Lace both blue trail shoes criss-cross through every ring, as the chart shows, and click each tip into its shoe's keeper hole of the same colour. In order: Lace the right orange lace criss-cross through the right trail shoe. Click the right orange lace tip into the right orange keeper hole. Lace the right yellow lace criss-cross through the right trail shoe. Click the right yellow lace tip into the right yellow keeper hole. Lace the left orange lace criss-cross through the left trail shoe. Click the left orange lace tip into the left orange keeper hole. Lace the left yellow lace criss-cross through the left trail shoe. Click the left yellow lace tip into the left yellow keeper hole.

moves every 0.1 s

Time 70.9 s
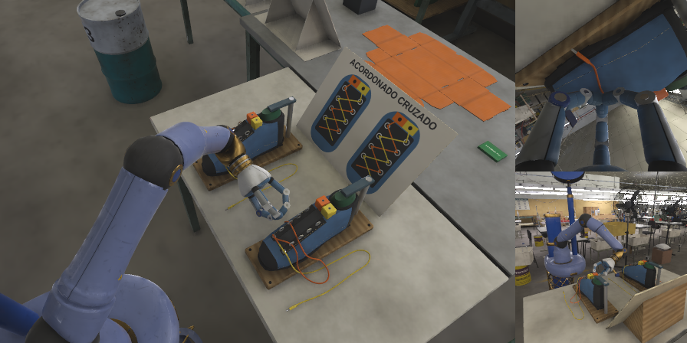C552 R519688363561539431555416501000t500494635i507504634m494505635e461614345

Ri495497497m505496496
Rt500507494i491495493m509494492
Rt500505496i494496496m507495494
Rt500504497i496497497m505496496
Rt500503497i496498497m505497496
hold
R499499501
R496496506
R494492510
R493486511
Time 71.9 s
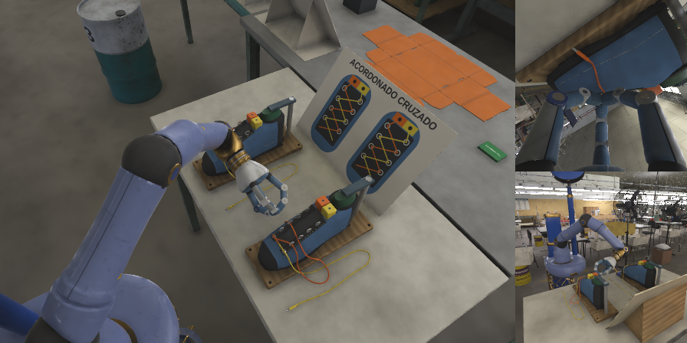C552 R518686366561539431555417501000t500494634i507504633m494504634e460614346

R493479510500500501500t500503497
R492468511500499502500i496499497
R493462510500495506500m504498496
R494460506499489513500
R495461501498484519500t500503498i496499498
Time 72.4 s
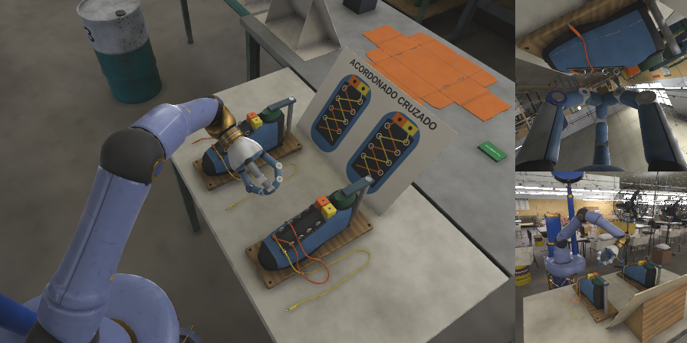C552 R514669371562547437565425509000t500493633i507504632m494505634e456605341

R496462499498479522500
R497463498498475523500e493464456
R497464497498473522500
R498464496498471519500
R497464497498470517500
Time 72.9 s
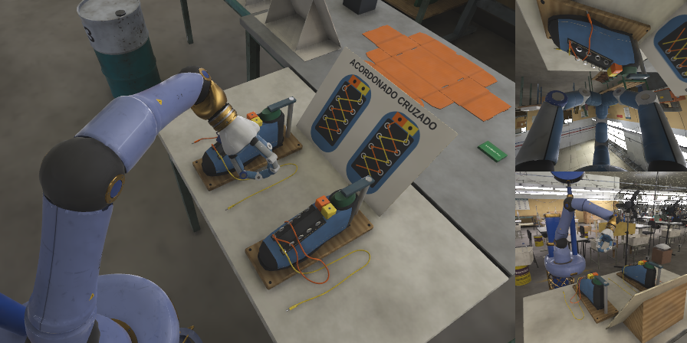C552 R512651370564569466575453546000t500493633i507504633m494505634e450587319

R497464496497468515500
R498465496497467512500
R498465496498466509500
R497465497498466507500t500502498
R497467498499469504500
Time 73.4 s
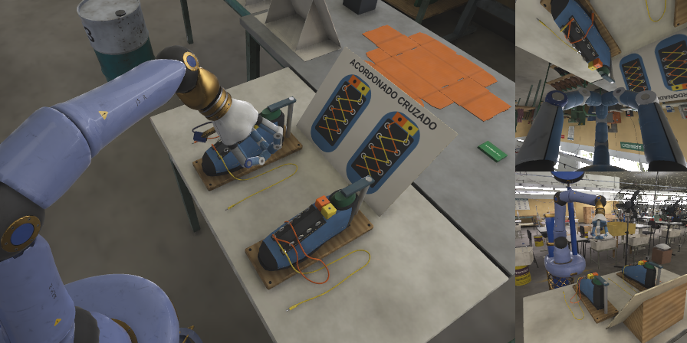C552 R511632370561579501542467585000t500493633i507504633m494505634e436577299

R498475498499475502500m504498497
R500483498500483500500
R500492499500491500500i497499498
R500497500
hold
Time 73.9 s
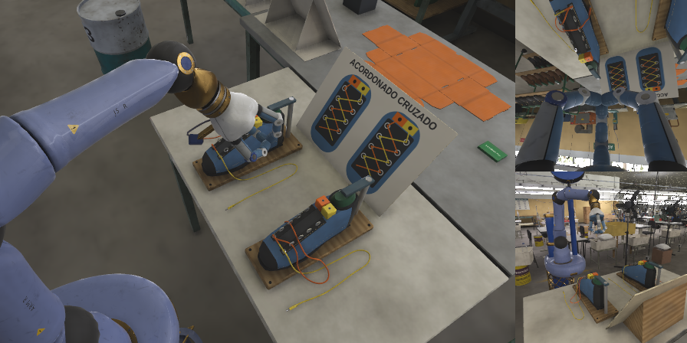C552 R510626370559579513523467592000t500493633i507504632m494505634e428576293

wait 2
Rt500498499i501501499m500501498
Rt500493500i505504500m495504499
Rt500491500i507505500m493505499
Rm494503500
Rt500497500i503501501
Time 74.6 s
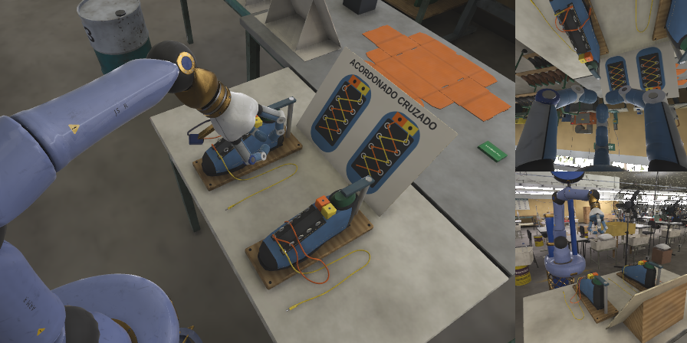C552 R510626370559579513523467592015t500484633i513509632m488509632e429576293

R500503500500504500500
R500511500500512500500t500501500i500499500m500499500
R501521501499521500500i499499500
R501529503499531498500
R501535503500537495500
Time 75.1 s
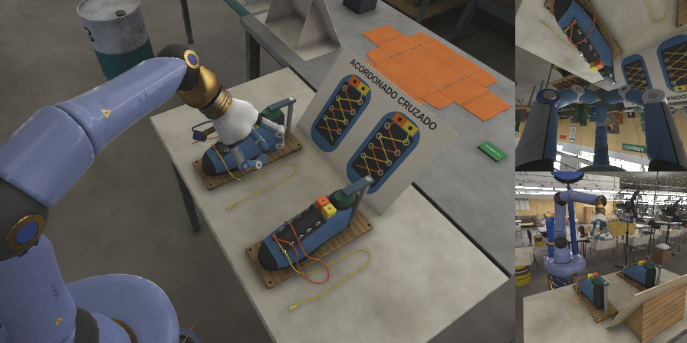C552 R511636370561579491553467578014t500485633i513508633m487508632e437578299

R501537503500538490500t500501500m501499500
R500537502500538487500
R500537503501537483500
R501538503501535480500
R501538502500532477500
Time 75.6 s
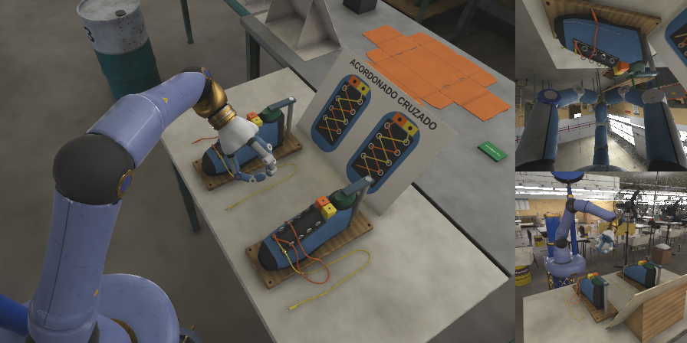C552 R511655370561562451579447531012t500486633i513508633m488507632e452590323

R501538502500530474500
R501538501500528471500
R502537499499523472500
R507533495499516477500e501536533
R512527491499510485500
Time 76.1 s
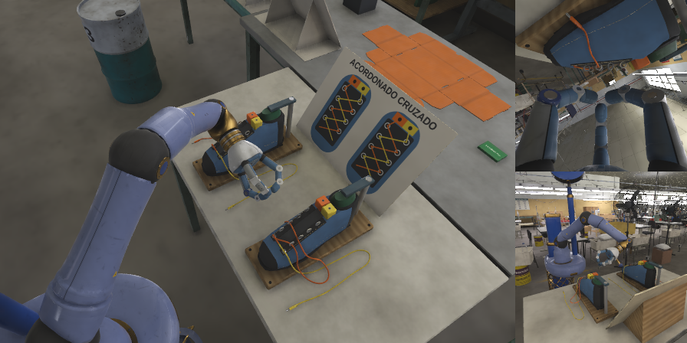C552 R513673368557534425554416503012t500486633i513508633m488507632e456611346

R514521488500504493500
R513514488
R507506492
hold
hold
R500500500500500500500
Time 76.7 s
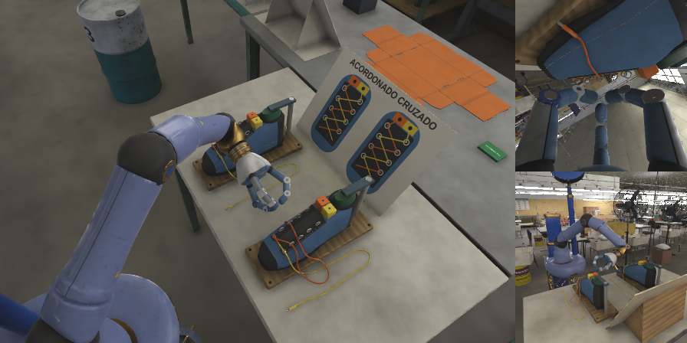C552 R517678364557532424552414502012t500486633i513508633m488507632e458614347

R501503500502500499500t500499500i501500500m499501500
R502512500507500496500
R503520500511499494500
R504523498512499494500
R505522497510499495500
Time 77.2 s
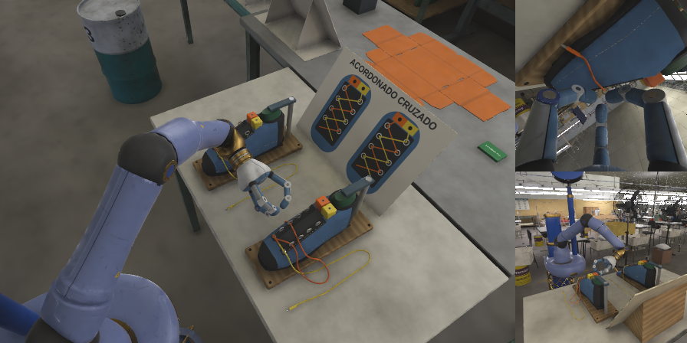C552 R519685364560537429545411492014t500485633i514508633m487508632e458614347

R507520495
R507516495
R504508496
hold
hold
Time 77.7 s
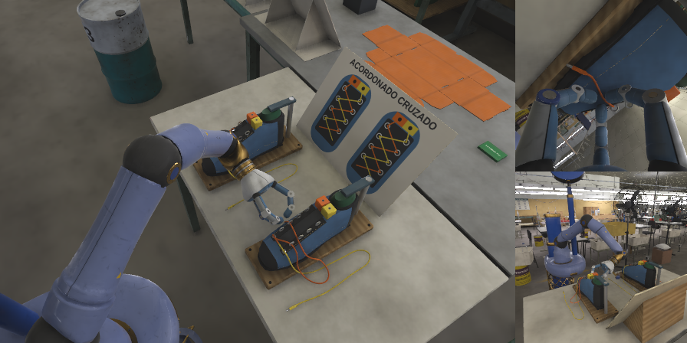C552 R521692362561539431543411488014t500485633i514508633m487508632e460615347

hold
hold
R501501499
R503501497
R503501496
R503501497
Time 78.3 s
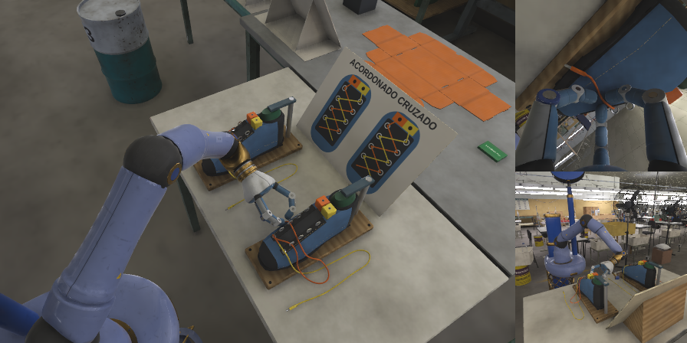C552 R522692361561539431543411488014t500485633i514508633m487508632e460615347

R503502497
R503502497
R500500500m499500501
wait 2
Rm499500501
hold
Rm499500502
Rt500502500i499499500m500499501
Rt500501499i499499499m500499500
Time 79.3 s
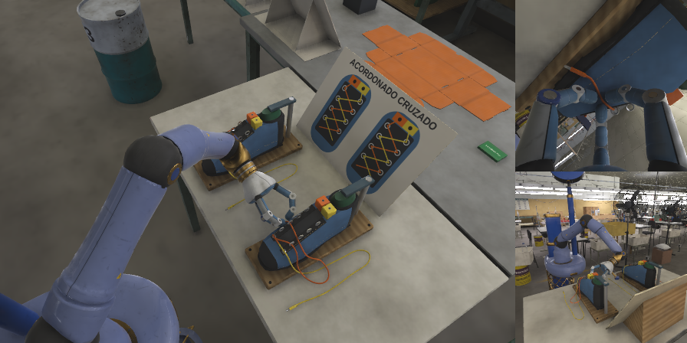C552 R522693361561539431543411488013t500486633i513507633m487508632e460615347

Rt500503498i495498497m503498498
Rt500505497i492496496m507496496
Rt500506497i492496495m508495495
Rt500505498i494496496
Rt500497503i503502503m497502503
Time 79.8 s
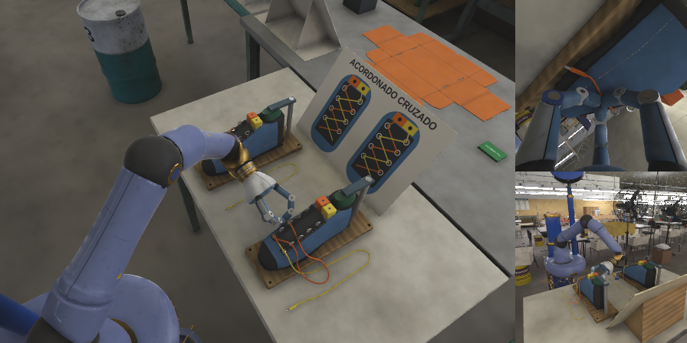C552 R522693361561539431543411488001t500491630i507503629m492504629e460615347

Ri503503504
Rm497502503
Rt500499501
Ri503502502
hold
R501500498i503502502
R502501498
R503501497i503502503
R500500500
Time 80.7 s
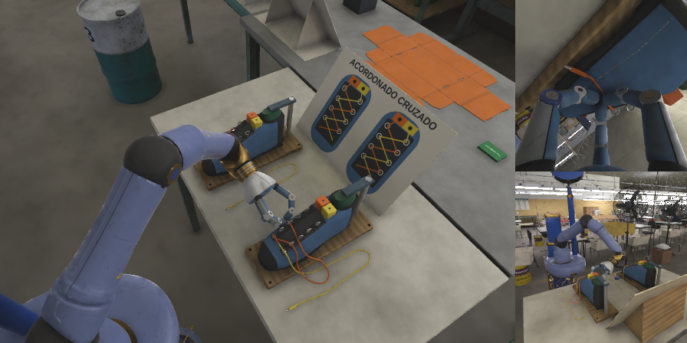C552 R522693361561539431543411488007t500488633i510506631m490506632e460615347

hold
Ri503502503
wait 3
R501500498
R502500498t500503500i499500502m502499500
R502500498t500505500i496498501m504498500
Rt500505500m504498500
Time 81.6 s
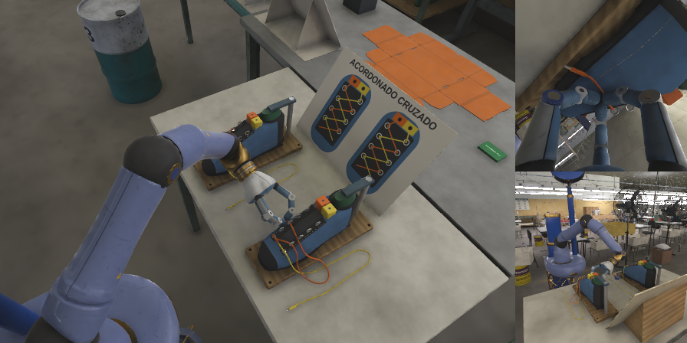C552 R522693361561539431543411488004t500490633i509505632m491505633e460615347

Rt500505500i496498500m504498500
Rt500505500i496498501m504497500
Rt500506499i496498500m505497499
Rt500507499i495498500m505497499
Ri495497499m506496498
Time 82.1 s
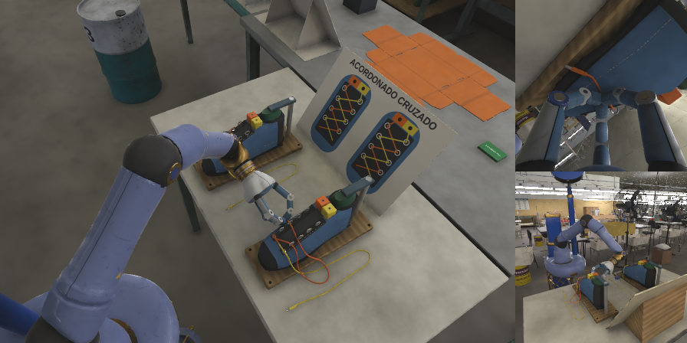C552 R522693362561539431543411488000t500494635i507504634m494505634e460615347

Ri494497499
hold
Rt500505497i497498498m503497497
Rt500508495i493496495m507494494
Rt500510492i490494492m510493491
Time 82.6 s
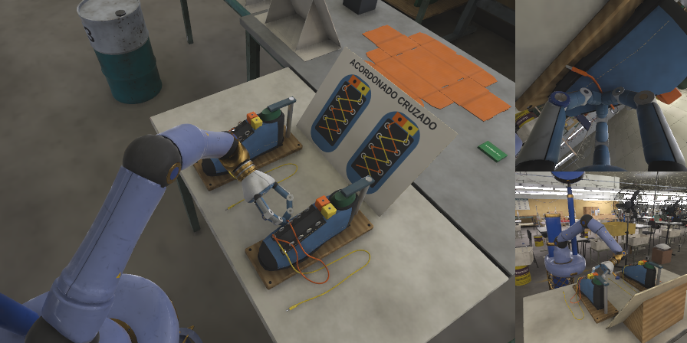C552 R522693362561539431543411488000t500495635i506504634m494505635e460615347

Rt500511491i488493490m512491489
Rt500511492i488493491m512492490
hold
hold
hold
